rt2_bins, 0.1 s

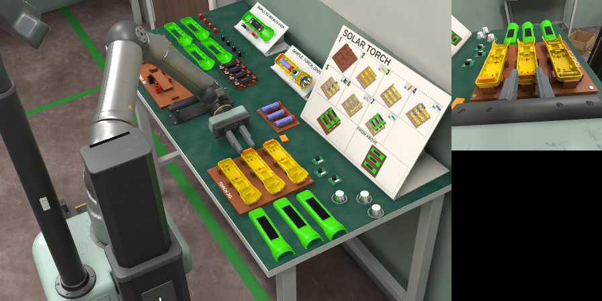R 197 -401 48, -97 -2 -26, -2 100 0, 27. Camera -1019 140 1206, 70 -28 -66, -44 -90 -9

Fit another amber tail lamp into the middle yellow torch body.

0 128 128 128 128 128 128 198
